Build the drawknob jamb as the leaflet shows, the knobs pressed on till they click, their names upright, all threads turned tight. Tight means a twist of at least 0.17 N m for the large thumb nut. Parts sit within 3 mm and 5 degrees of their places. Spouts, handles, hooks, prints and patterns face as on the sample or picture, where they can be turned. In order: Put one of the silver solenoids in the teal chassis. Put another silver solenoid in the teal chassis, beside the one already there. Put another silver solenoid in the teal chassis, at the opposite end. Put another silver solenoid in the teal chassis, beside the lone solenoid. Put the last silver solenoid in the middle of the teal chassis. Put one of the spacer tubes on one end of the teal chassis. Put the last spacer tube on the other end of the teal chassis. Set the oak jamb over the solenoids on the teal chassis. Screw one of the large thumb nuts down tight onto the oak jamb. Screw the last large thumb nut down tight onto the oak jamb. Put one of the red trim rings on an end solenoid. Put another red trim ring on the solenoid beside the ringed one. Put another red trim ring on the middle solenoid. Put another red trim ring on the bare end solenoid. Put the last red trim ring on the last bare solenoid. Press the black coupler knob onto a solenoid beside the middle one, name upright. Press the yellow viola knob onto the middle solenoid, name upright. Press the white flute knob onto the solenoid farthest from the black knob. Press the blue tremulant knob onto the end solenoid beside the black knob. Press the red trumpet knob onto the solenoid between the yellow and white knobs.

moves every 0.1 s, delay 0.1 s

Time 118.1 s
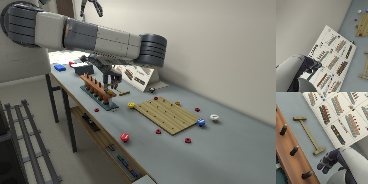C524 R466602492500600499543501591036t522521625i524572625m506572626r490540566l479539559e509534407 L427518582500600500400500507096t515512623i521394624m504394625r487393622l472396602e335510567

R517501477t494502499
R510501474t492496500
R497501476t493492501
R487500482t496494501
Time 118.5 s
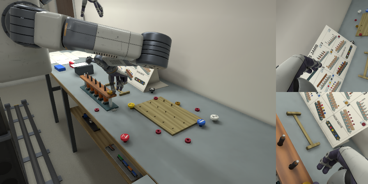C524 R471602484500600500543501590030t516527623i524572625m506572626r490540566l479539559e510533397 L428518582500600500400500507096t515512623i521394624m504394625r487393622l472396602e336510567

R479499492t499495501
R479499499t501497500
R485499502t502499500
R493499501
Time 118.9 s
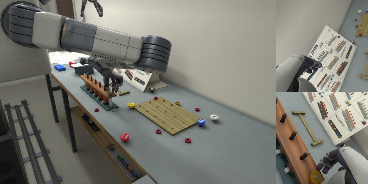C524 R465602481500600500543500590035t514522624i524572625m506572626r490540566l479539559e510535398 L427518582500600500400500507096t515512623i521394624m504394625r487393622l472396602e336510567

hold
hold
hold
hold
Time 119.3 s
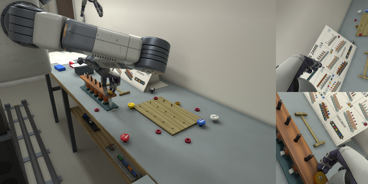C524 R463602482500600500543500590036t515522624i524572625m506572626r490540566l479539559e510536400 L427518582500600500400500507096t515512623i521394624m504394625r487393622l472396602e336510567

Rt500506500i500494500m500493500
R501501500500499500500t500512500i500488500m500487500
Ri500488500
R501501501500500500500t500503500i499495500m500494499
Rt501507498i499497499m500496498
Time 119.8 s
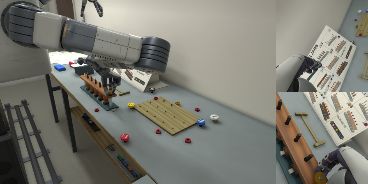C524 R463602482500600500542500591021t515528625i525564626m506563627r490540566l479539559e510536400 L427518582500600500400500507096t515512623i521394624m504394625r487393622l472396602e336510567

R500501501500500500500t502522492i498491496m500490494r500500498l500500498
Rt504535485i497485494m499484492r500500497
Rt505538483i497483493m499483491l501500497
Ri497482493m499482491r500500497
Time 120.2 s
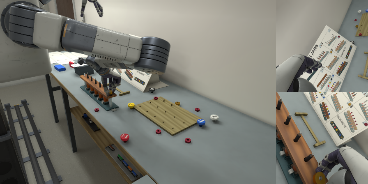C524 R463602482500600500542500591018t514529624i524563625m506562625r490540564l479539558e510536400 L427518582500600500400500507096t515512623i521394624m504394625r487393622l472396602e336510567

Rm500483492r500500497l501501497
hold
R500500501500505500500r500500497l500500498e499501506
R500500501500516500500r500500497l500500498e497508513
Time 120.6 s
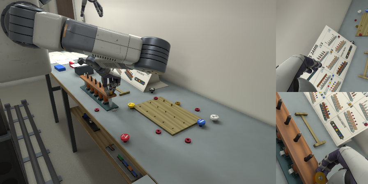C524 R463602482500600500542500591018t514529624i524563625m507562625r491540561l479540555e510536400 L427518582500600500400500507096t515512623i521394624m504394625r487393622l472396602e336510567

R500500501500525500500
R500500501500529500500
R500500501500530499500r499501498l500501498
R500500501500530499500e487520527
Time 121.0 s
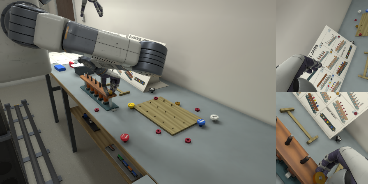C524 R463602482499600500564501577018t514529624i524562625m507562625r491540558l479540553e508541405 L427518582500600500400500507096t515512623i521394624m504394625r487393622l472396602e336510567

R500500501500530499500
R500500501500530500500
R500500501500526500500t509537483i497484494m498482491r500502499l500501499
R500500500500520500500e490512515
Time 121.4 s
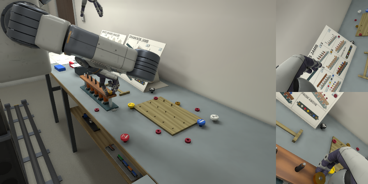C524 R463602482500600500589500546017t511530624i524562625m508562625r490541557l478541551e503549414 L427518582500600500400500507096t515512623i521394624m504394625r487393622l472396602e336510567

R501500500500513500500t513536483m497480490
R501500500500511500500e496500510
R501500500500510500500
R501499500500510500500t513537483i497483494m502483492r500501500e497498510
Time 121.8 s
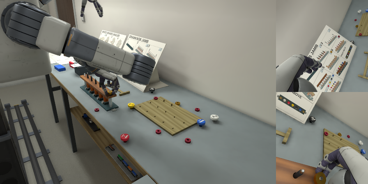C524 R463602482500600500596500527017t511530624i524562625m503562625r490542556l478542551e500552419 L427518582500600500400500507096t515512623i521394624m504394625r487393622l472396602e336510567

R501500501500510500500i497482493m504487494e498495512
R501500502500511500500e501487515
R501500503500511500500e501484517
R501500503500510500500t511535484m500485493e501483516
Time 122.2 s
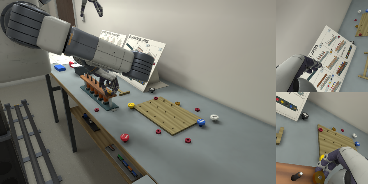C524 R463602481500600500599500514015t512531624i526562625m506560625r490543556l478542550e499550423 L427518581500600500400500507096t515512623i521394624m504394625r487393622l472396602e336510567

R501500503500510500500t512534485e500485515
R501500503500510500500e500485514
R501500503500510500500t514533485i494483493m499486493e499488513
R501500503500510500500t514532486e498490512
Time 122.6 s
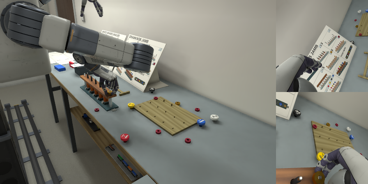C524 R463602481500600500600500499016t511530624i527562625m507561625r490543556l478542550e500543430 L427518581500600500400500507096t515512623i521394624m504394625r487393622l472396602e336510567

R501500503500511500500t515532486e498491511
R501500502500511500500t513534485e498491510
R501500501500511500500t511536483i496482493m499483492e498492509
R501500501500510500500e498493508
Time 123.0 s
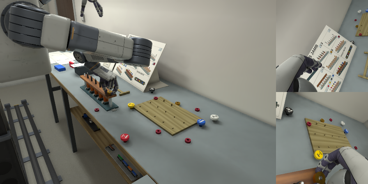C524 R463602482501600500599499486017t516530624i525562625m506561625r490543556l478542550e499540434 L427518582500600500400500507096t515512623i521394624m504394625r487393622l472396602e336510567

R501500501500510500500t509536483e499493507
R501500501500510500500e499494506
R501500500500511501500e498495506
R500500500500498500500e500501499
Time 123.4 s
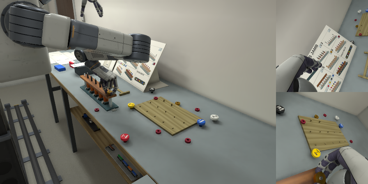C524 R463602482500600500596499474016t515530624i525561625m503561625r490543556l478542550e498538436 L427518582500600500400500507096t515512623i521394624m504394625r487393622l472396602e335510567

hold
hold
hold
hold
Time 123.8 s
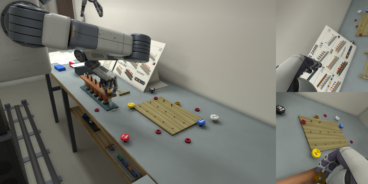C524 R463602482501600500597499478016t516530624i525562625m503561625r490543556l478542550e498538436 L427518582500600500400500507096t515512623i521394624m504394625r487393622l472396602e335509567

R501500500500507500500e499497504
R502500500500513500500t508536483i496481492m502484492e498494507
R502500500500516500500e498492508
R501500500500516500500e497495507
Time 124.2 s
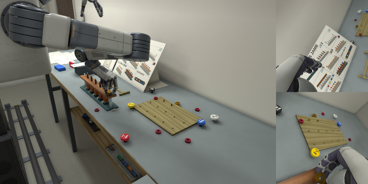C524 R463602482501600500596499471016t515530624i525561625m504561625r490543556l478542550e498537437 L427518582500600500400500507096t515512623i521394624m504394625r487393622l472396602e335510567

R501500500500511500500
hold
R501500499500502500500
hold
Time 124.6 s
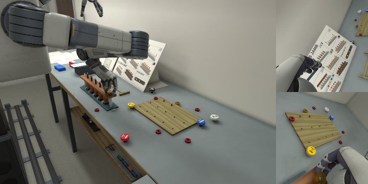C524 R463602482501600499591499458016t512531624i525560625m506563626r490543556l478542550e497536439 L427518582500600500400500507096t515512623i521394624m504394625r487393622l472396602e335509567

hold
R501500499500500500500t507519494i497491497m500490496e501495501
Rt501500500i499500500m500499500e502491502
Rt500498500i500502500m500502500
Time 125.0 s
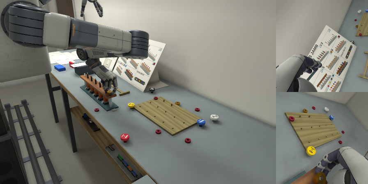C524 R463602482501600500591499458018t512529624i525561625m506563626r490543556l478542550e497535439 L427518582500600500400500507096t515512623i521394624m504394625r487393622l472396602e335509567

Rt500497500i500504500m500504500
Rt502492500i500510500m500510500r500499502l500499501
Rt503492500i500511500r500500504l501498505
Rt503494500i499508500m500505500r500499505l500499504
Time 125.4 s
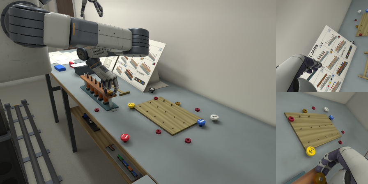C524 R463602482501600500590499457034t513522624i526570625m506571626r490542558l478541552e497534440 L427518582500600500400500507096t515512623i521394624m504394625r487393622l472396602e336510567

Rt502499500i498502500r500497505l501498504
R500498500500499500500r500497504l500499504
R500492500500498500500r500498503l501499504e502485503
R500487500500496500500t500501500r500500502e503475505
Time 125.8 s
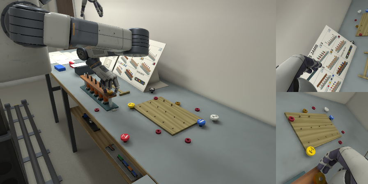C524 R463602482501600500591499458037t515521624i524572625m506573626r490540563l478539557e497534440 L427518582500600500400500507096t515512623i521394624m504394625r487393622l472396602e336510567

R500485500500492500500r500500502e503475504
R500486500500487500500l500500501
R500485500500484501500r500500502
R500484500500482501500
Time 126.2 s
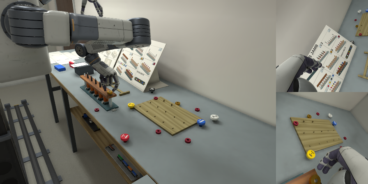C524 R463596482501600500595499470036t515521624i524572625m506573626r490540565l479539559e499526441 L427518582500600500400500507096t515512623i521394624m504394625r487393622l472396602e336510567

R500484500500482500500
R500486500500484500500
R500488500500487500500
R500490500500491500500
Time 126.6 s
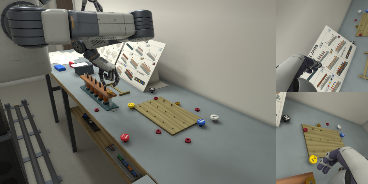C524 R463590482500600500600500492036t515521624i524572625m506573626r490540566l479539559e501519438 L427518582500600500400500507096t515512623i521394624m504394625r487393622l472396602e336510567

R500494500500495500500
hold
hold
hold
B500503507
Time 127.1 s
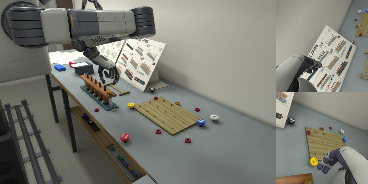C524 R463588482500600500600500498036t515521624i524572625m506573626r490540566l479539559e502517437 L427518582500600500400500507096t515512623i521394624m504394625r487393622l472396602e336510567

B501508523
B501515541
R498500503 B500519554
B501521557
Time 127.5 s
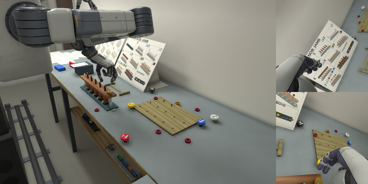C524 R458588491499600500600501506036t515521624i524572625m506573626r490540566l479539559e500517446 L415518587499600501400499499096t515512623i521394624m504394625r487393622l472396602e326510567

B503518548
B502512532
hold
hold
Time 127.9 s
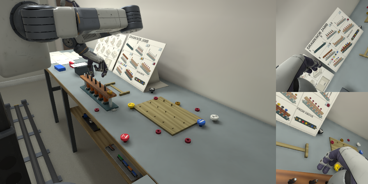C524 R445588507500600499598500518036t515521624i524572625m506573626r490540566l479539559e492517469 L389518598500600500401500487096t515512623i521394624m504394625r487393622l472396602e304510564

hold
hold
hold
hold
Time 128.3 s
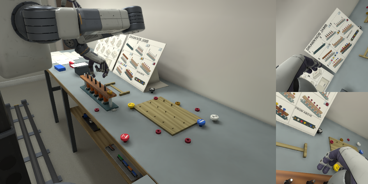C524 R446588505500600500598500518036t515521624i524572625m506573626r490540566l479539559e492517468 L392518596500600500401500487096t515512623i521394624m504394625r487393622l472396602e304510564

hold
hold
hold
hold
